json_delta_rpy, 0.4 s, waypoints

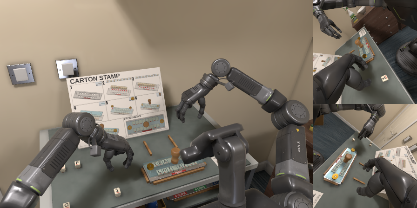R 527 -119 179, 0 0 -100, 7 100 0, 60, tips 15 9 124, 24 84 126, 7 84 125, -10 41 66, -21 39 59. L 437 202 110, 0 0 -100, -8 100 0, 33, tips 15 -23 124, 24 -71 126, 7 -71 126, -10 -41 65, -21 -39 59. Base. Camera -158 330 723, 78 -34 -52, -38 -93 4

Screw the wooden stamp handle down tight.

{"done": true}
